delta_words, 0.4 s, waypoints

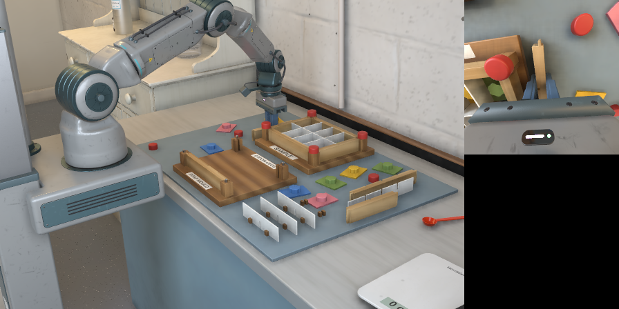R 86 714 1842, 0 100 0, -46 0 89, 15. Base. Camera 742, -2 39 92, 100 5 0

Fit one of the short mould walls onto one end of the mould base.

R up 34 close 6 B500500500
